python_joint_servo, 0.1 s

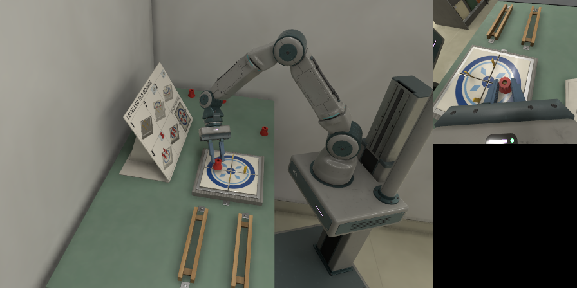R joints 38 36 5 106 38 69 36, 483 -117 74, 3 71 -70, 100 -3 0, 26. Torso joints 498. Base. Camera 809 797 915, -26 -74 -62, -96 27 7
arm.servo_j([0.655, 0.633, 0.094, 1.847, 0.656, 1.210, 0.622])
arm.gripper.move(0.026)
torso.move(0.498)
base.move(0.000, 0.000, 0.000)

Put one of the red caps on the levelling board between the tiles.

arm.servo_j([0.655, 0.642, 0.093, 1.848, 0.657, 1.201, 0.617])
arm.gripper.move(0.014)
